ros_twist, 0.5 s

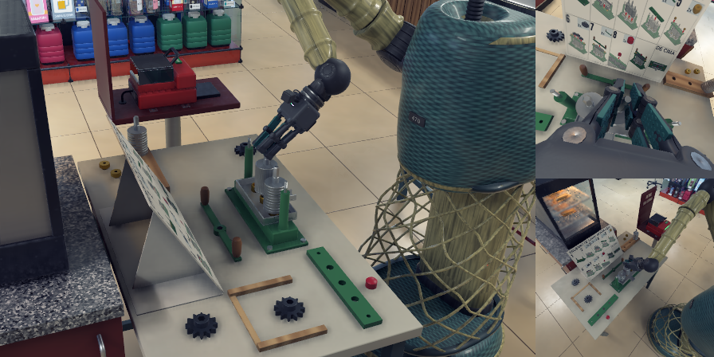R 691 -18 207, 71 -13 -69, -18 -98 0, 13. Base. Camera 1485 1158 969, -48 -71 -51, -84 54 4

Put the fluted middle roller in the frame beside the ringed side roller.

twist: {linear: {x: 0.001, y: 0.000, z: -0.022}, angular: {x: 0.00, y: 0.00, z: 0.00}}
gripper: {position: 0.000}
cmd_vel: {linear: {x: 0.000, y: 0.000}, angular: {z: 0.000}}
